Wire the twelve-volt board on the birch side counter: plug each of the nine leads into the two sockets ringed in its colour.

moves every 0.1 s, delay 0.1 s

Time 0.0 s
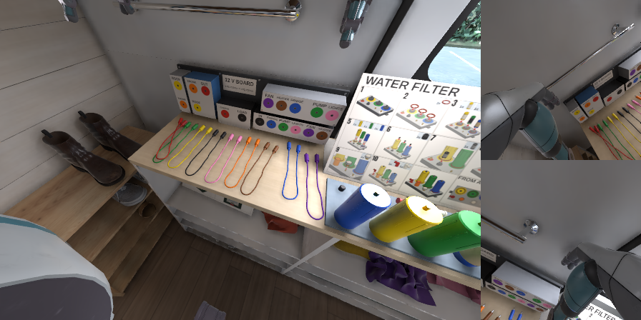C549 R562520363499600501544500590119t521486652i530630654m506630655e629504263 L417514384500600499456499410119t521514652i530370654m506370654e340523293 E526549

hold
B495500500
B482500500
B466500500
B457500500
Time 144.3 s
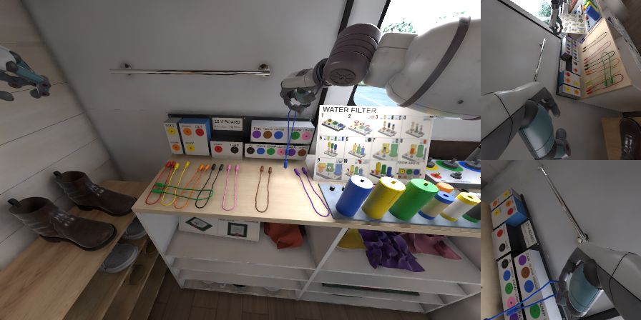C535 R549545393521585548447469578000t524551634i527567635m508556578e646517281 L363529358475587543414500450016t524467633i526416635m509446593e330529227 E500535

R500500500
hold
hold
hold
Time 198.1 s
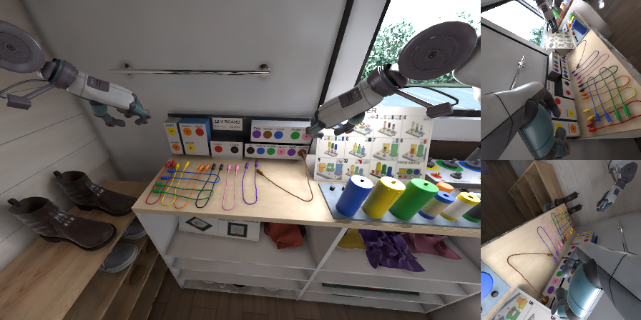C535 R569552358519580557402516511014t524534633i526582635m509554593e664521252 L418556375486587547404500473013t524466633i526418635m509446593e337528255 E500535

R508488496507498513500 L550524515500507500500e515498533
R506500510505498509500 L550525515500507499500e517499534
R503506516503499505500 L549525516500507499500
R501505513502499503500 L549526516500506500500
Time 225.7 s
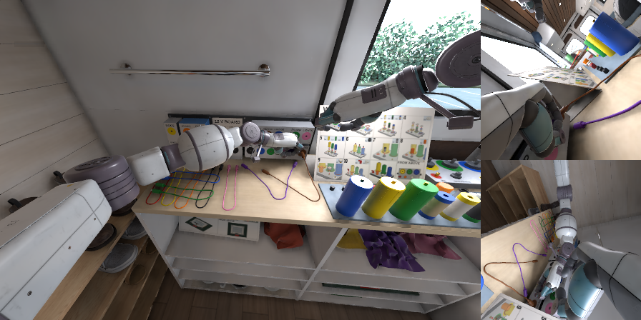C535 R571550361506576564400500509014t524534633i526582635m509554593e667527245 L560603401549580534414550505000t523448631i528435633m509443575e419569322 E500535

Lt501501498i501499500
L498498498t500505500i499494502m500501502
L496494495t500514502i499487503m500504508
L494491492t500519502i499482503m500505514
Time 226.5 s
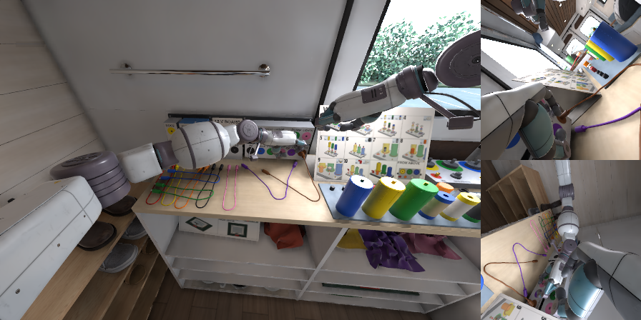C535 R571550361506576564400500509014t524534633i526582635m509554593e667527244 L557598397549580534414550505017t524468633i527415636m509447589e413564321 E500535

L494491492t500499500
L496493494i499501500
L497495496t500499500e495493500
L498497498t500499500
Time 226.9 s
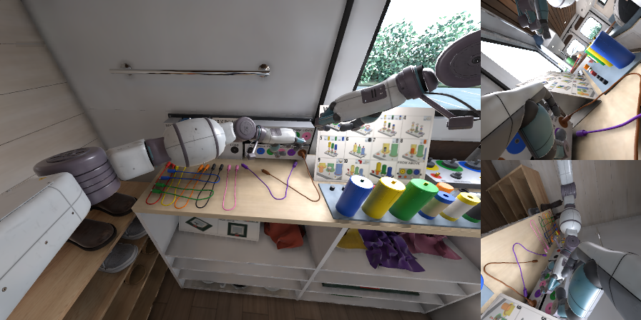C535 R571550361506576564400500509014t524534633i526582635m509554593e667527245 L555594394549580534414550505017t524468633i526416636m509445593e410561321 E500535

Li500501500
Lt500498500i500502500
hold
hold
hold
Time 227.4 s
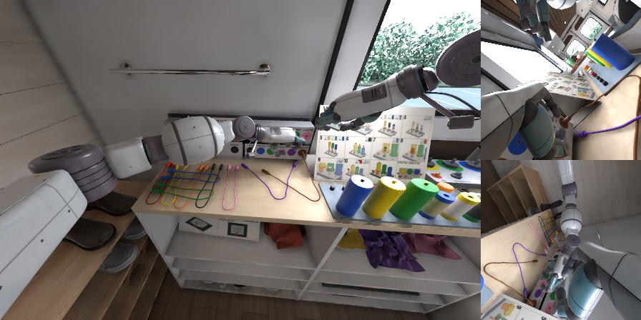C535 R571550361506576564400500509014t524534633i526582635m509554593e667526244 L554594394549581534414550505014t524466633i526418636m509445593e409560321 E500535

L499501496500497502500
L498502492499494503500
L497501489499492503500
L497502489499492503500e495454501
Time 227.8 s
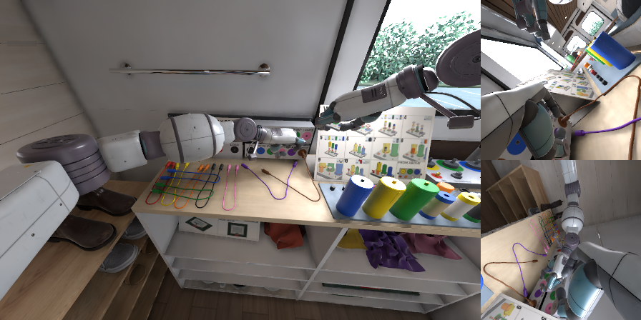C535 R571550361506576564400500509014t524534633i526582635m509554593e667526244 L554595391544582536412548498014t524466633i526418636m509445593e407549321 E500535

L496502489499493503500e498454500
L496504488498493503500e498466499
L496503488497493503500e498480499
L497504488497492503500e497500499
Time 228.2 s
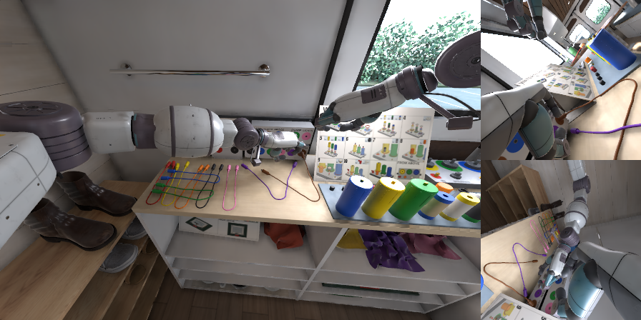C535 R571550361506576564400500509014t524534633i526582635m509554593e667526245 L552596388537584539411544490013t524466633i526418636m509445593e406537322 E500535

L497501490498492503500
L496503488498490503500
L494505484497486505500
L493505480496483506500
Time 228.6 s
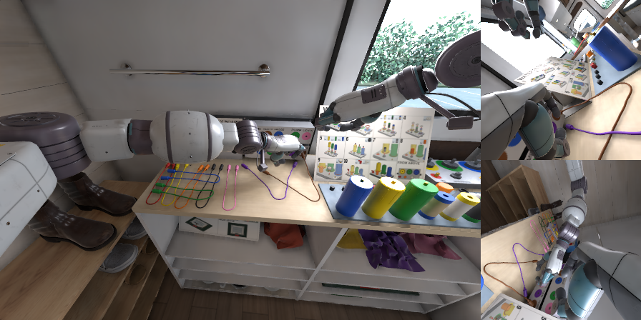C535 R571550361506576564400500509014t524534633i526582635m509554593e667527244 L549598382526588540411538474013t524466633i526418636m509445593e403546320 E500535

L493504478496482506500
L493505478496483505500
L493506478495483505500
L492507479494483505500
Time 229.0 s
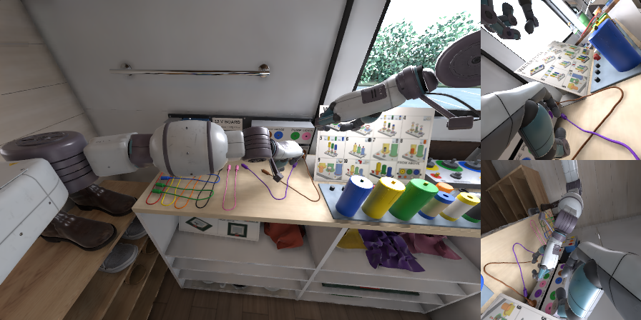C535 R571550361506576564400500509014t524534633i526582635m509554593e667527245 L546600374512591540417531454013t524466633i526418636m509445593e404552320 E500535

L493507478494482505500e515498506
L493507478494482505500
L493506478494483505500
L492506478493483505500
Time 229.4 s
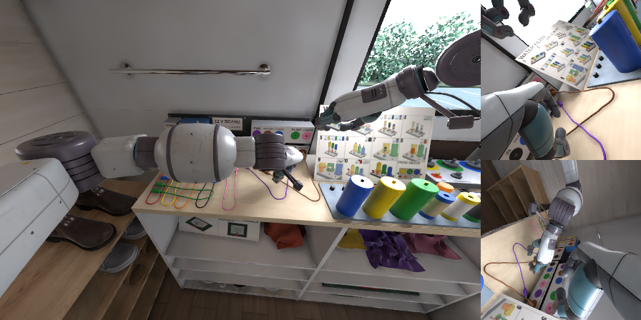C535 R571550361506576564400500509014t524534633i526582635m509554593e667526245 L541602364496595532432521430013t524466633i526418636m509445593e409553322 E500535

L492507478492483504500
L492507479492483504500e517499505
L492508479492483503500e517499505
L492507480493483503500
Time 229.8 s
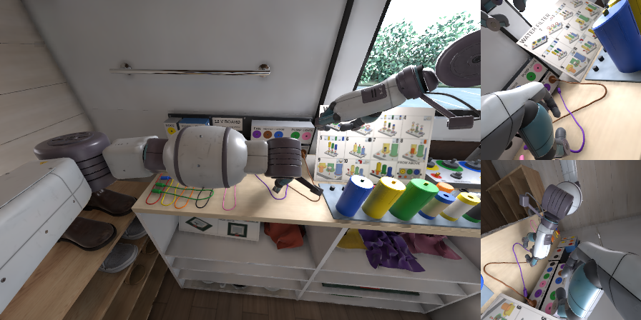C535 R571550361506576564400500509014t524534633i526582635m509554593e667526245 L537605355486597520450511414013t524466633i526418636m509445593e415553324 E500535

L493507482493485502500
L495504486494489502500
L496504490496492502500
L497503492497494501500
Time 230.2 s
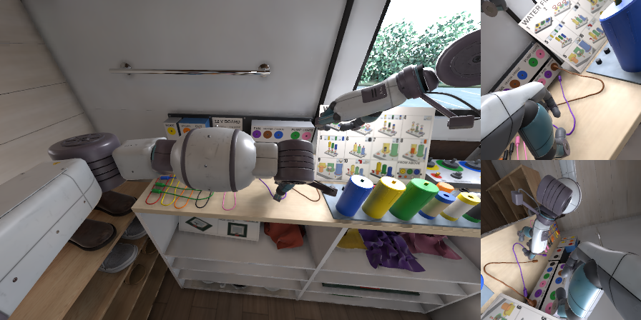C535 R571550361506576564400500509014t524534633i526582635m509554593e667526244 L535606349482598510466503406013t524466633i526418636m509445593e419555325 E500535

L497503493497495501500
L497502495498496501500
hold
L500500499499499500500
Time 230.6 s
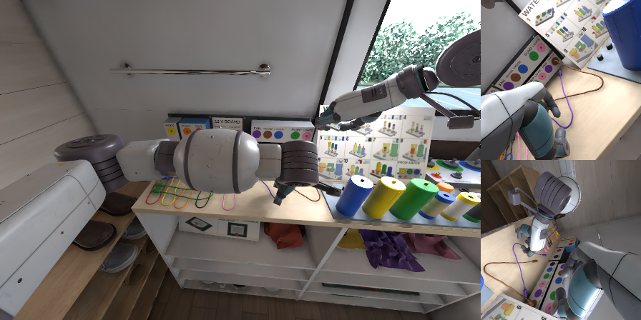C535 R571550361506576564400500509014t524534633i526582635m509554593e667526244 L534607347480598507471501404013t524466633i526418636m509445593e421556325 E500535

hold
hold
hold
L500507501
L500515501500500501500e501505499
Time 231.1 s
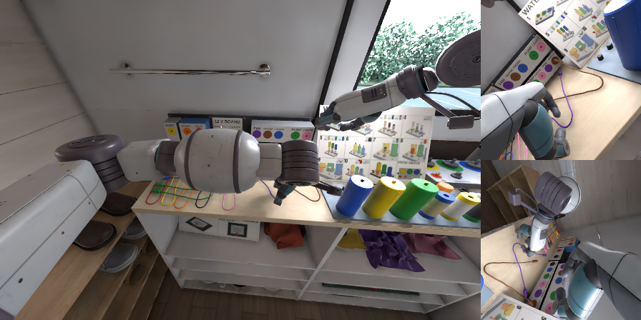C535 R571550361506576564400500509014t524534633i526582635m509554593e667526244 L534607346481598506471500404013t524466633i526418636m509445593e421556325 E500535

L500519500e501506499
L500517500
L500514500
L500510500
